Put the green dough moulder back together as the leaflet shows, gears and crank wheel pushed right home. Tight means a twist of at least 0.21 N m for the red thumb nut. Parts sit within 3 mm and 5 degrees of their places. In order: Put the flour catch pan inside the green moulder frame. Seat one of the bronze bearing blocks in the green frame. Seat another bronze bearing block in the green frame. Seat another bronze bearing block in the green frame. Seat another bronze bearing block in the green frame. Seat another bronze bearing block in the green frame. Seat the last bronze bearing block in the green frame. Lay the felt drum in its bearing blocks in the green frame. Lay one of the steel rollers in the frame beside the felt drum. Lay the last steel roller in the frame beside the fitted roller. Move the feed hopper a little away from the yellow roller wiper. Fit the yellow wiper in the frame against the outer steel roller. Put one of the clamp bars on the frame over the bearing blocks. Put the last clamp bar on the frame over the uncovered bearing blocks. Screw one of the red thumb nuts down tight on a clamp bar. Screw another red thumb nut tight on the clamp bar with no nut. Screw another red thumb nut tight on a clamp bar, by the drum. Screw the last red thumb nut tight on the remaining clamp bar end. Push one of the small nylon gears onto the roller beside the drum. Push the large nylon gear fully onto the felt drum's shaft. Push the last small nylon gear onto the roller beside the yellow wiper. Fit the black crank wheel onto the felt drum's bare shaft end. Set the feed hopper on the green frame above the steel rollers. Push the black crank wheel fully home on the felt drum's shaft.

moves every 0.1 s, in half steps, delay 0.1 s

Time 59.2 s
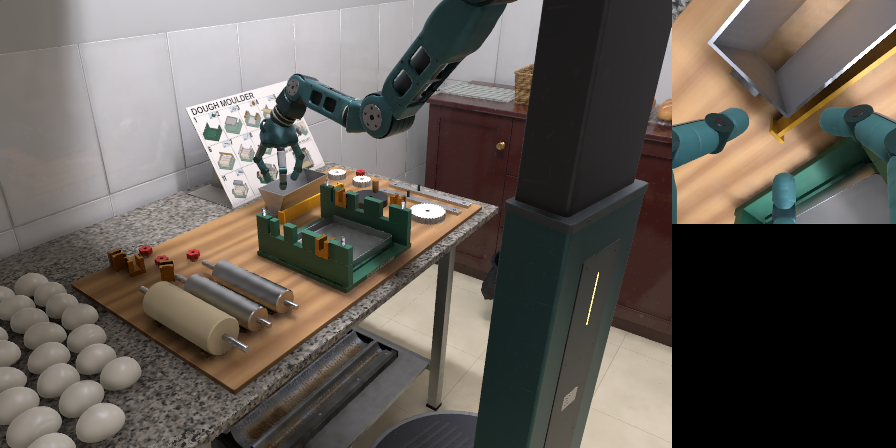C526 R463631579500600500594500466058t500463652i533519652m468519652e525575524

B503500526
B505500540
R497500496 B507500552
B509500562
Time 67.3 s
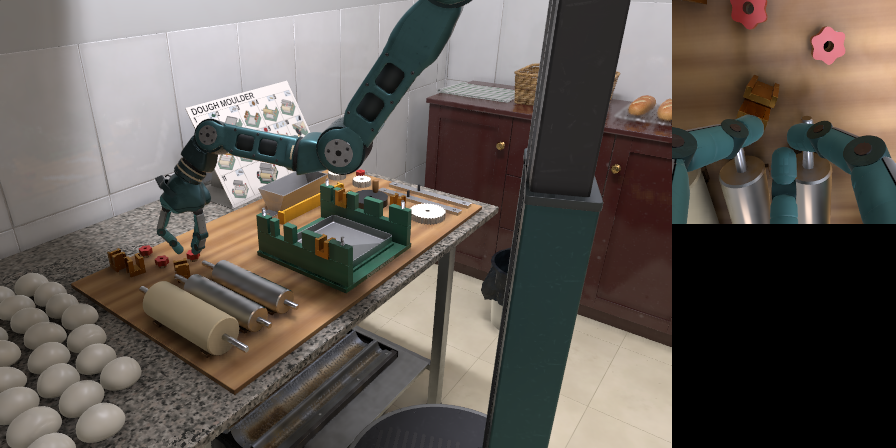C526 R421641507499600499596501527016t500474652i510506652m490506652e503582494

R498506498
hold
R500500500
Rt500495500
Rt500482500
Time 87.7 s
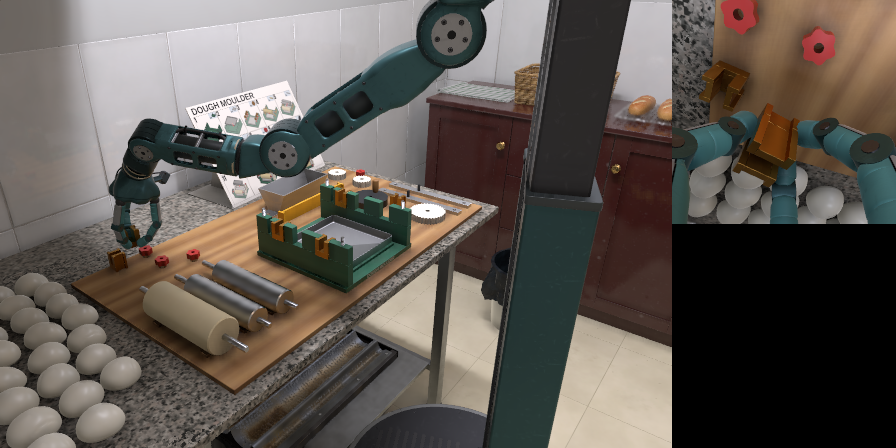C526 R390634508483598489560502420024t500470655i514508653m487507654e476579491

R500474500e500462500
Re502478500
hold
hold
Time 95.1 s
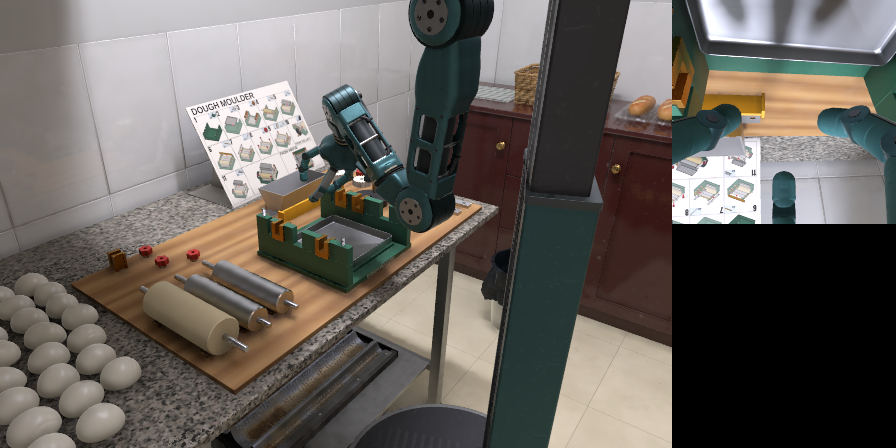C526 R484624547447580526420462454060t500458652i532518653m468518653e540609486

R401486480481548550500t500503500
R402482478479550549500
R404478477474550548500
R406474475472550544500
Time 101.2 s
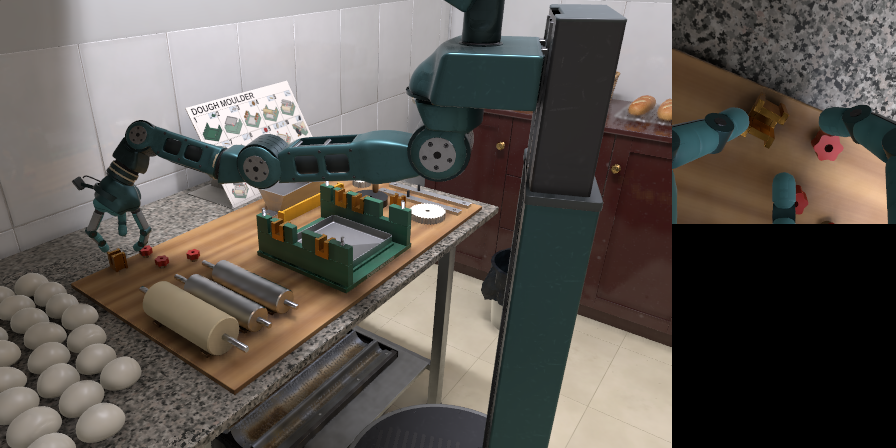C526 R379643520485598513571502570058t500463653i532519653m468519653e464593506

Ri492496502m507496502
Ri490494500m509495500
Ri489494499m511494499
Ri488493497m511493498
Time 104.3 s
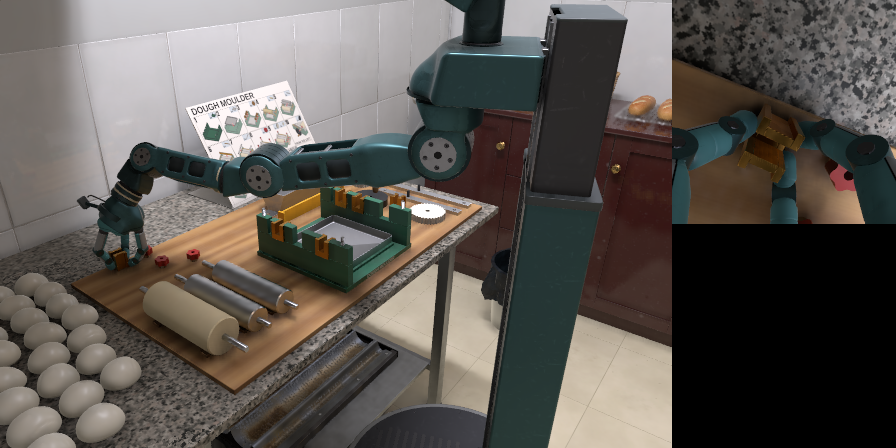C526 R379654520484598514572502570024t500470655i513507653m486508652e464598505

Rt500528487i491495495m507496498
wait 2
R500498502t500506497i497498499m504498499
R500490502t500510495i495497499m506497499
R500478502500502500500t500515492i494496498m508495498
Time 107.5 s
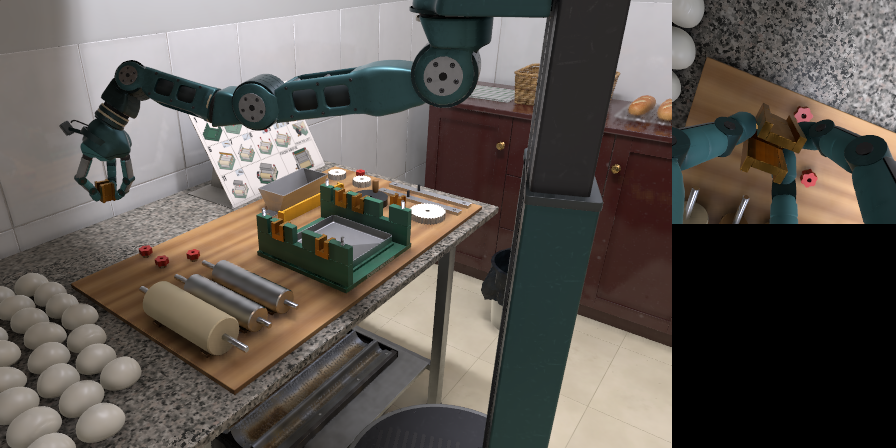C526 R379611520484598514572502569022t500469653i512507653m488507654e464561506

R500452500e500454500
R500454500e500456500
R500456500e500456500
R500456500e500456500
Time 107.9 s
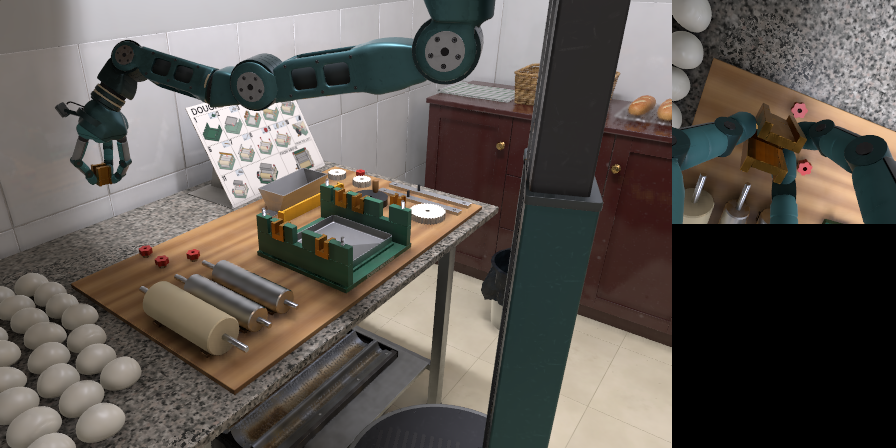C526 R379603520484598514572502569022t500469653i512507653m488507654e464553506

R500456498e500458500
R502456498e500460500
R502454500e500456500
R500454500e500454500
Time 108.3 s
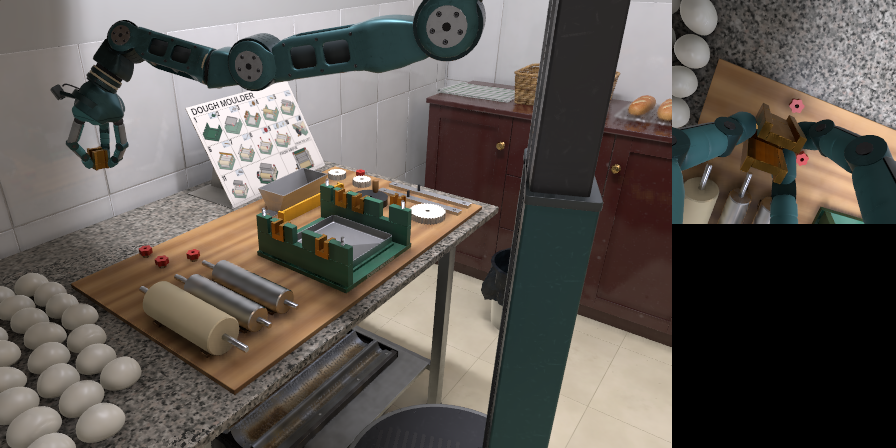C526 R379594520484598514572502569022t500469653i512507653m488507654e464544505

R500456500e500456500
R500460500e500458500
R502468500e500462500
R502476500e500470500
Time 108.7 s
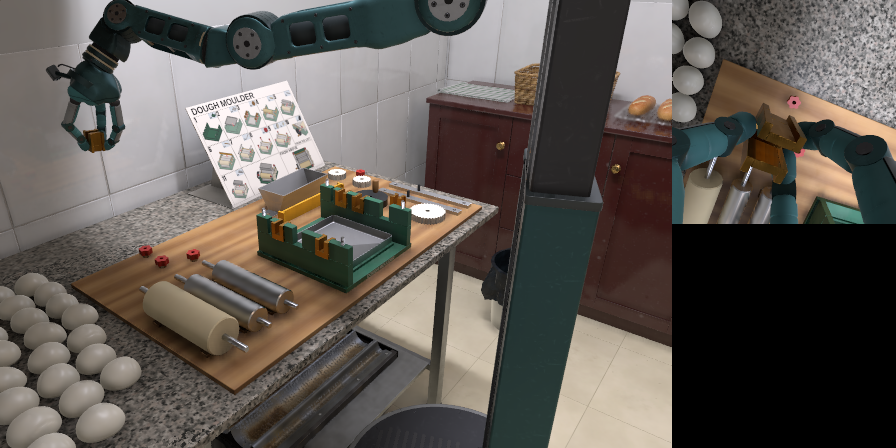C526 R379584520484598514572501569022t500469653i512507653m488507654e464533506

R500484500
hold
hold
hold
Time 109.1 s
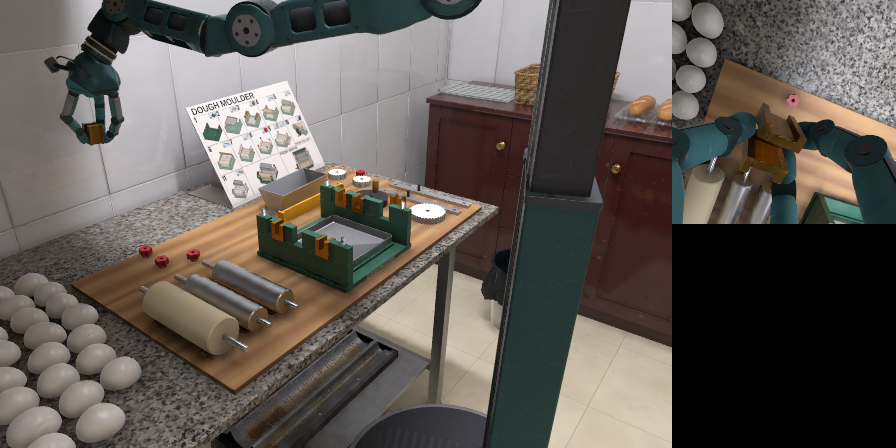C526 R379582520484598514572501569022t500469653i512507653m488507654e464531505

hold
R520504496500494500500
R543512492500490498500
R567524487498488498500
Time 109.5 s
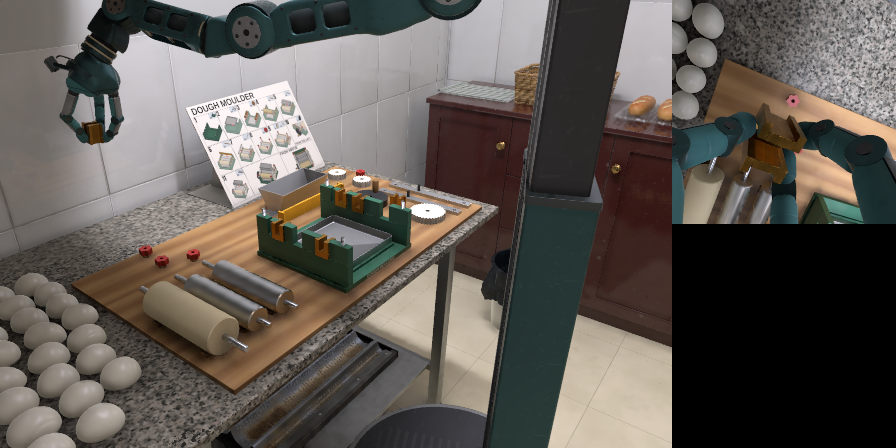C526 R380582520484598514571502570022t500469653i512507653m488507654e465534505

R581528485498488498500
R593536486500488498500
R595538488500490498500
R599542494500494498500
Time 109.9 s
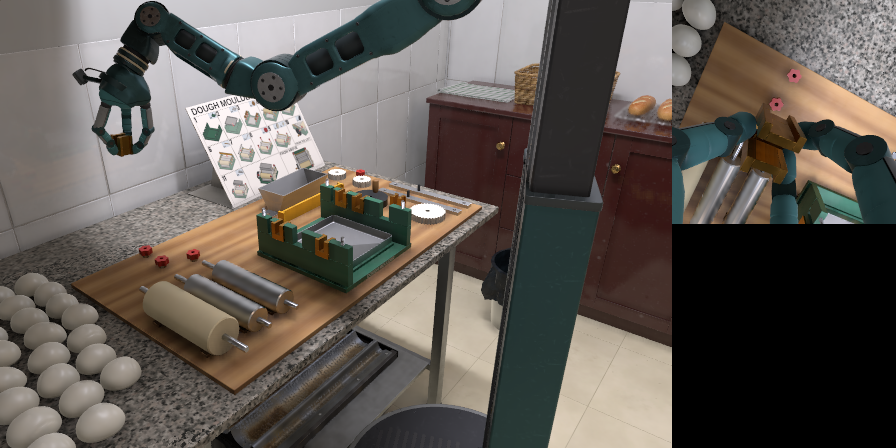C526 R399589517483598512564502577022t500469653i512507653m488507654e479562504

R599546495500496498500
R597548498500496498500
R596548500
R596548500498498498500
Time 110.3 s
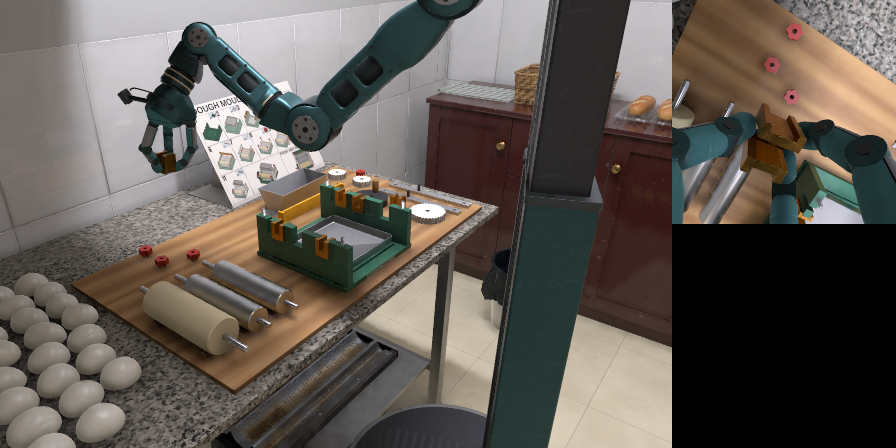C526 R417597516483598511561502579022t500469653i512507653m488507654e491575503

R598548500
R597546498
R597544498
R597544498
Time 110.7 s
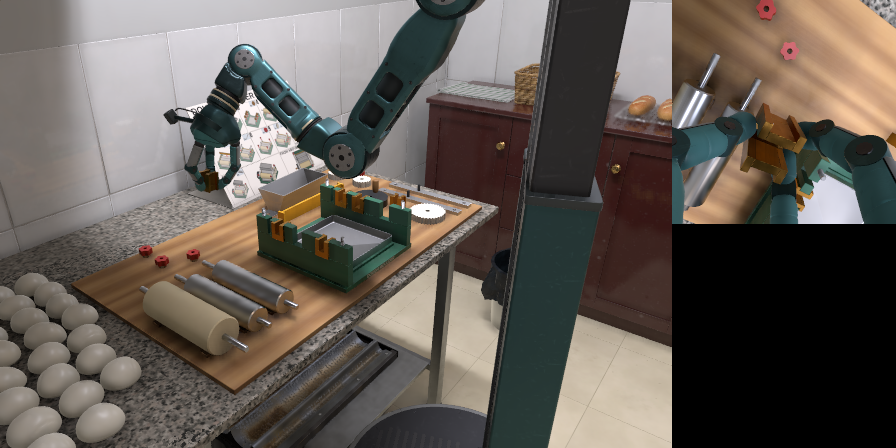C526 R440609516483598510561502579022t500469653i512507653m488507654e513590498

R597544498500500500500
R597542496
R597540494502502500500
R594540492
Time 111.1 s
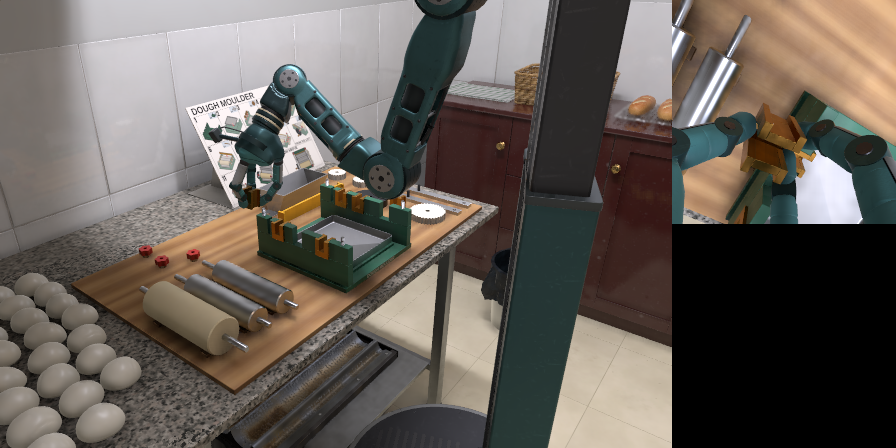C526 R458617515482598510561503580022t500469653i512507653m488507654e527595493

R588536491500502498500
R574528492500502498500
R554522494500504500500
R530512496
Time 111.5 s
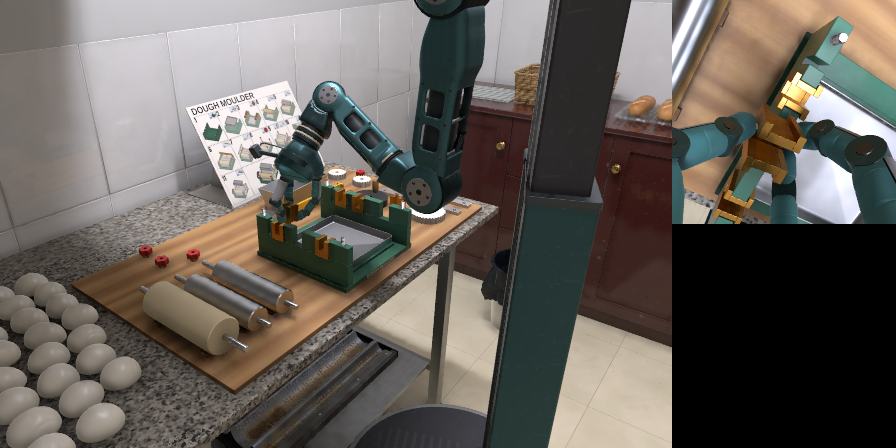C526 R477624513482598511562502579022t500469653i512507653m488507654e543598483

R510504498
hold
hold
R500498500502500498500
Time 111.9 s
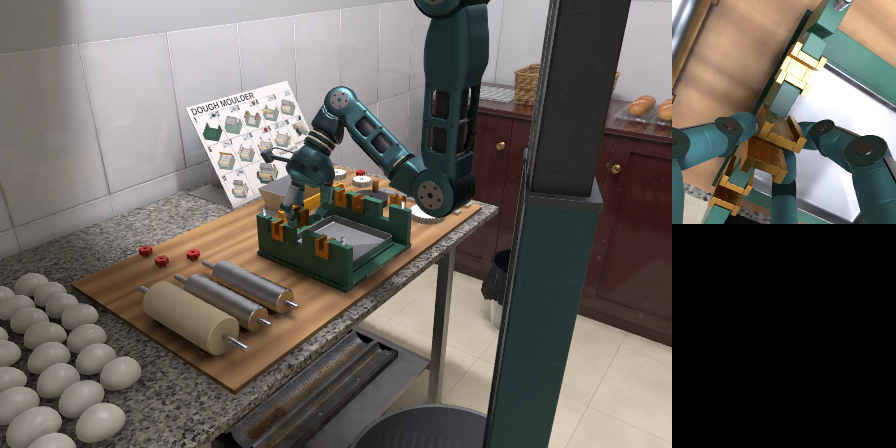C526 R481626513482598511563502578022t500469653i512507653m488507654e547598480

R500500500503500495500
R500502498504502491500
R500504498504502491500
R498506498504502491500
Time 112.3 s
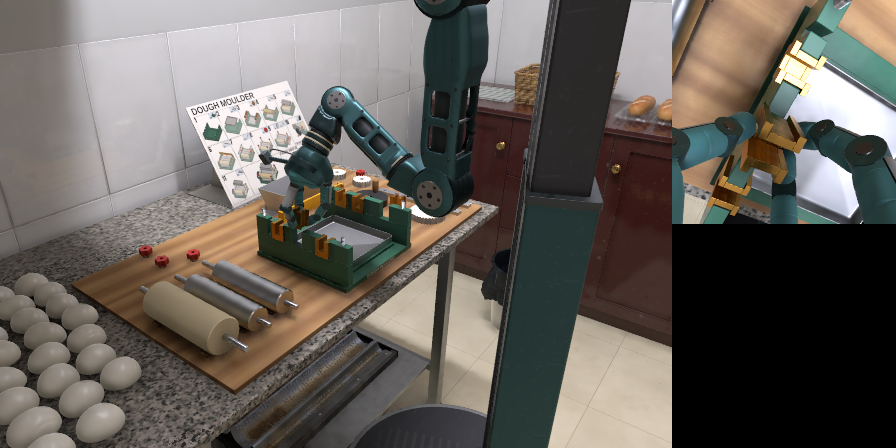C526 R481627513486598514563498577022t500469653i512507653m488507654e546598481

R500508498
R500510498
R500510500500500500500
R500510500
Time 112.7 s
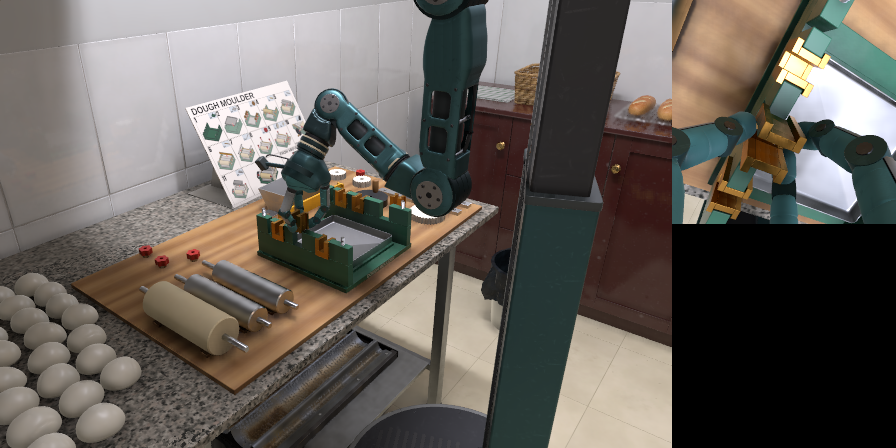C526 R481629512490598516564494577022t500469653i512507653m488507654e546598481

R500512500
R498512500
R498510500
R500508500
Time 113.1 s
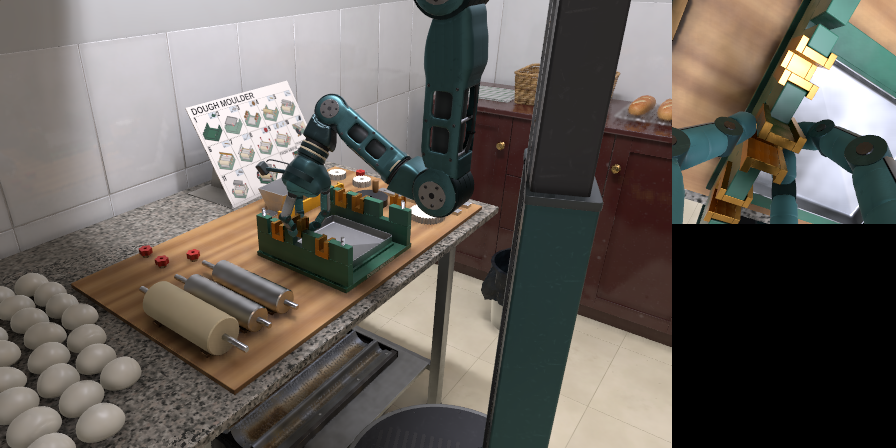C526 R481631512490598516564494577022t500469653i512507653m488507654e547598480

R500510502
R500510502
R498510500
R500510500
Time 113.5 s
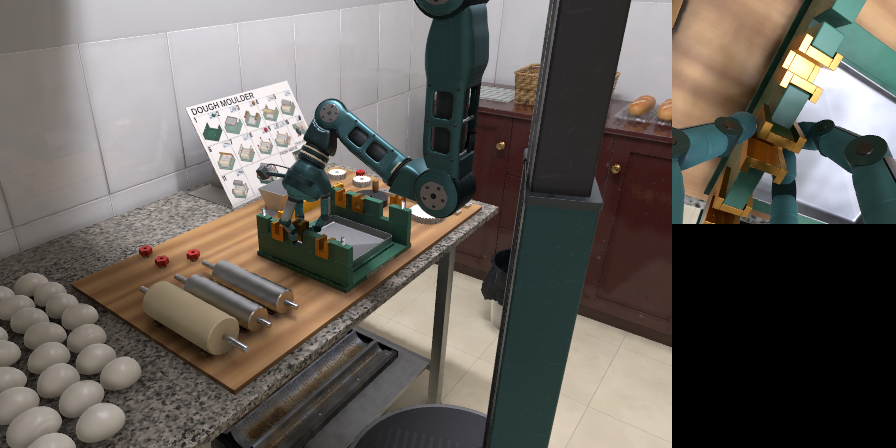C526 R481633513490598516564494577022t500469653i512507653m488507654e547598480

R500510500
R500510502
R498510500
R500510500
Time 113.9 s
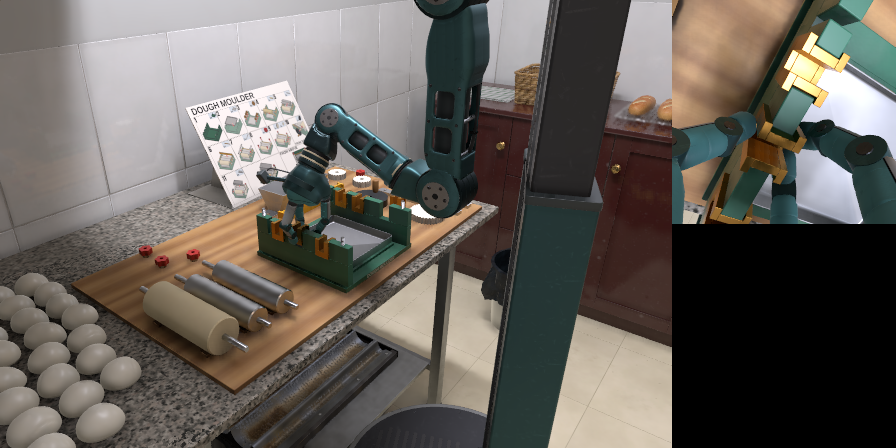C526 R481636513490598516564494577022t500469653i512507653m488507654e548598479

R500508500
R500506502
hold
hold
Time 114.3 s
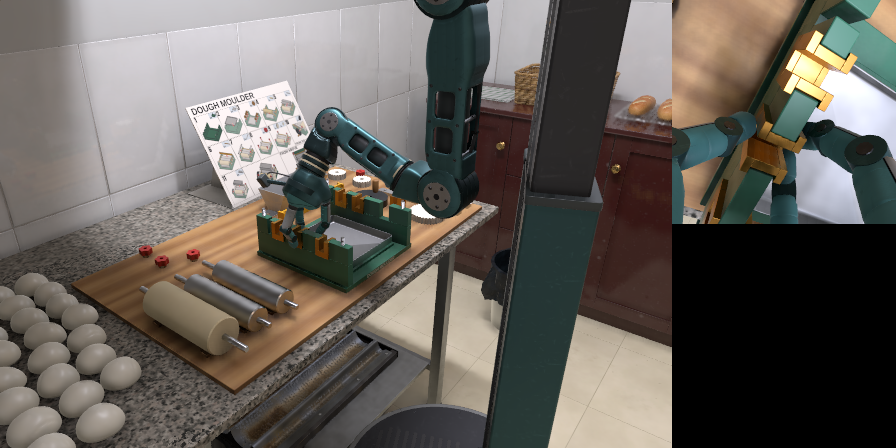C526 R481638513490598516564494577022t500469653i512507653m488507654e548598479

Rt500505500i499499500m501499499
R498498500t500502500
R498484500t500500499i500500499m500500499
R500470502502498500500t500500499i501500500m499500500
R504456509510492500500t500500499i502501500m499501500
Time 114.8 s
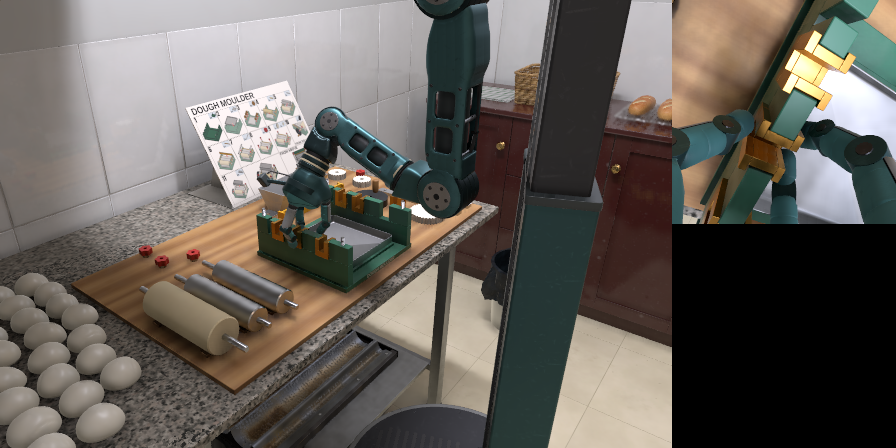C526 R481635513490598516564494577025t500466653i513507653m487507654e548598479

R510452519519484503500t500498500i502501500m498501500
R518456531529470503500t500495500i505503500m495503500
R525468544539460503500t500491500i514508499m487507499
R528480554547452501500t500488500i518510500m482511499
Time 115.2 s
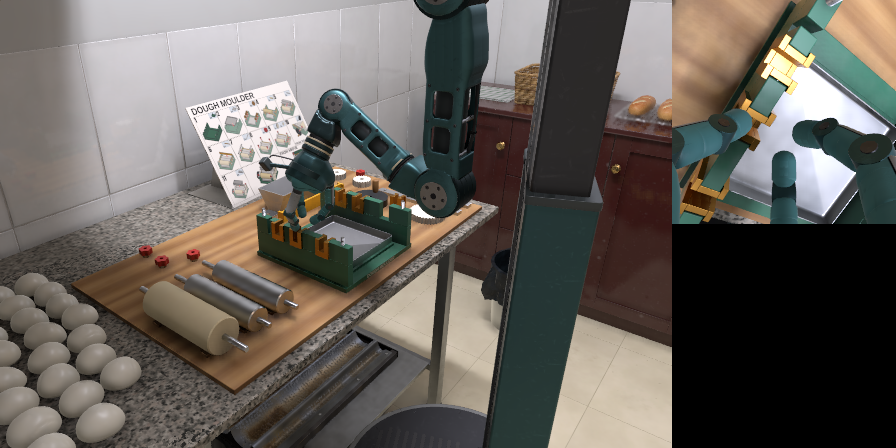C526 R483627517486595527554484583030t500464653i515509653m485509654e547598480

R529486556551448499500t500493500i514508500
R529490556550446495500t500499499m492505499
R531492555549446489500t500503499i503502499
R531494555546444485500t500504500
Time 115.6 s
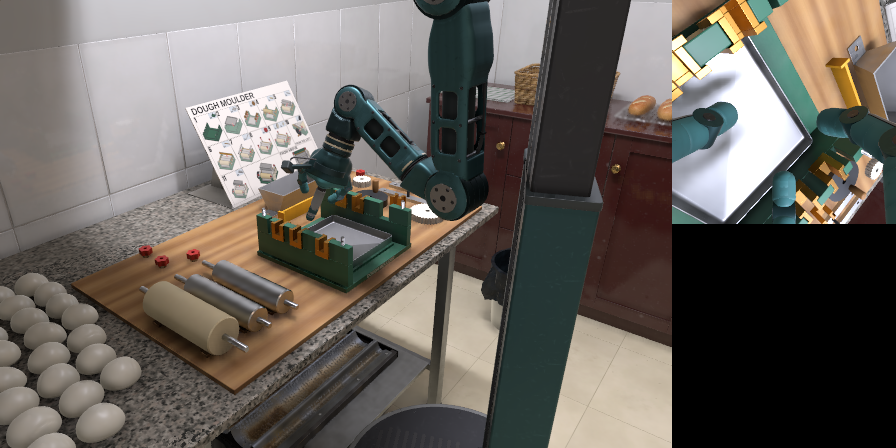C526 R489623531469579553517450585062t500455652i532518653m468519653e553597474

R531492557545444481500t500504500
R533490557542444476500t500504500
R533490557540442472500t500504500
R534490559535442469500
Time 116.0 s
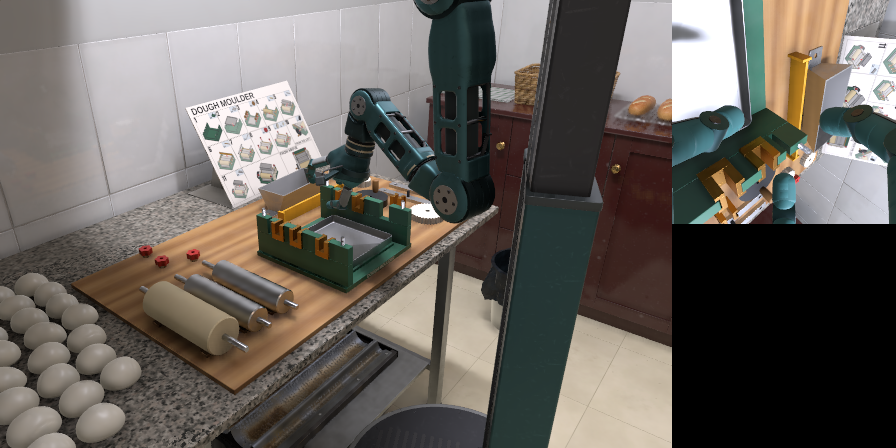C526 R495621542457568560481428567060t500460652i533519652m467519652e553597471

R538490560530442466500
R540494562525442463500
R544502563521442459500
R546512562514444457500
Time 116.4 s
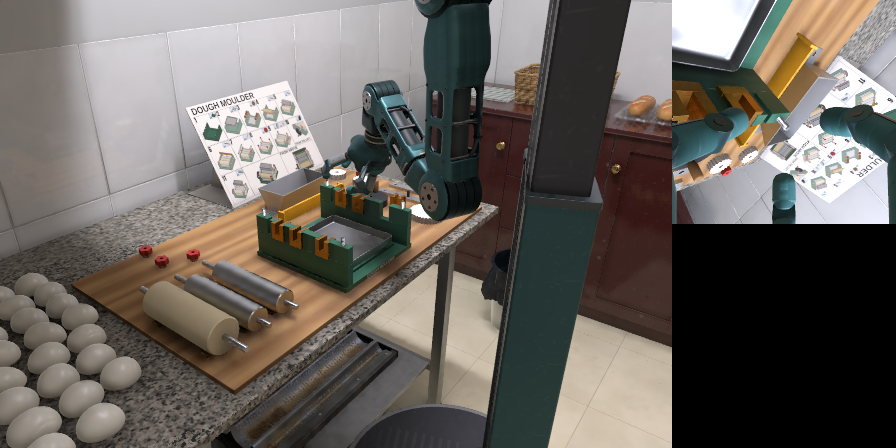C526 R504619555447567552436428528058t500463652i533519652m467519652e546598478

R551522564508444454500
R553528563503442453500
R552532561501442453500
R552536557497442454500
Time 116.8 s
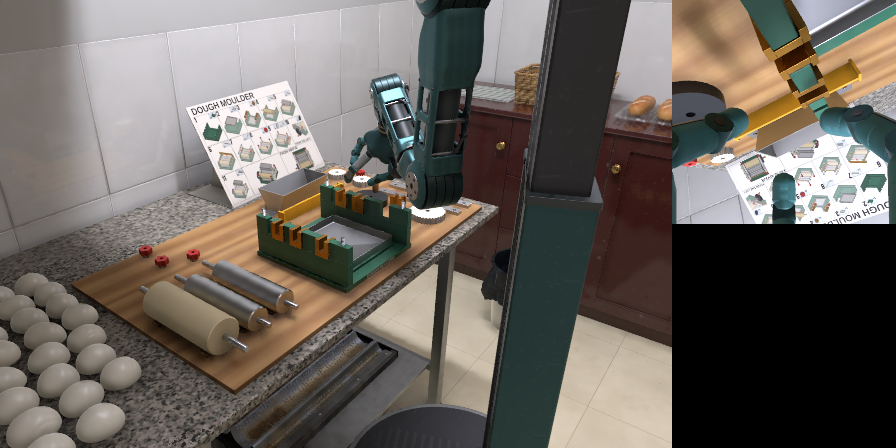C526 R514624566452580536414449497058t500463652i533519652m467519652e543598488

R551540555495442452500
R549542554495442452500
R546542550493442454500
R545540546492444457500
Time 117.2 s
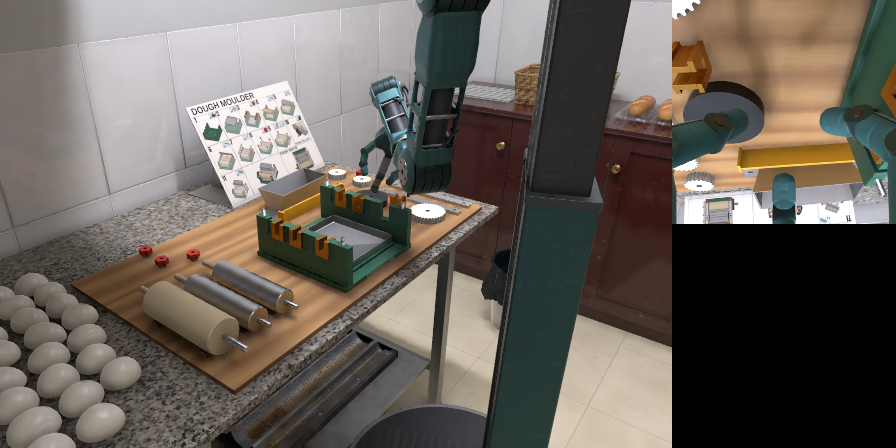C526 R526632577470594516411479459058t500463652i533519652m467519652e540596500

R543538543492448459500
R533530534496456466500
R521522526497468476500
R509512515499482486500
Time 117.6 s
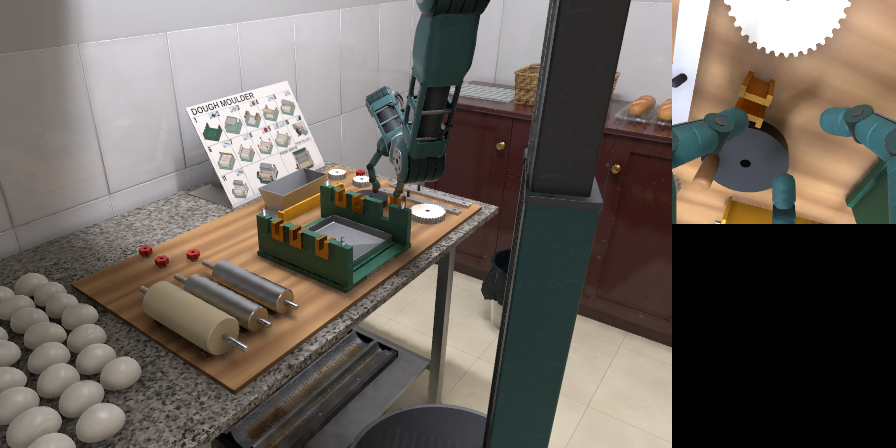C526 R536640586496600502429498429058t500463652i533519652m467519652e539594508

hold
hold
R500500500
Rt500493500i491495500m509495500
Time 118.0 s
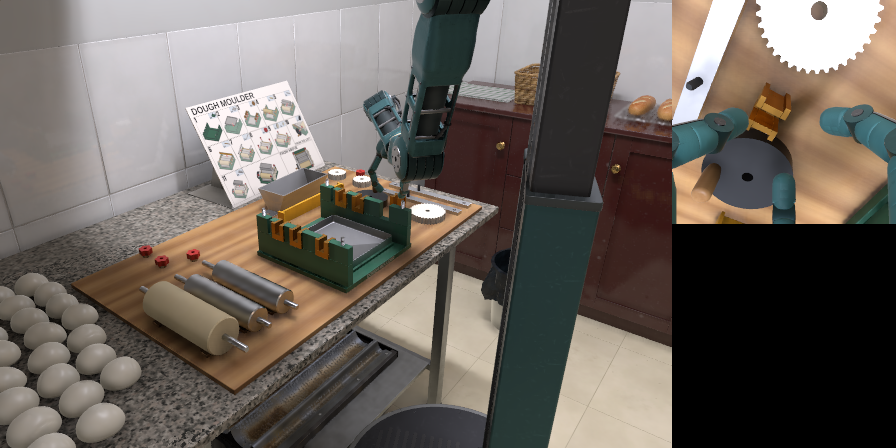C526 R537642587502600501435502424058t500463652i533519652m467519652e539593509

Ri493496502m507496502
Ri493496502m507496502
Ri493496502m507496502
Ri491495500m509495500
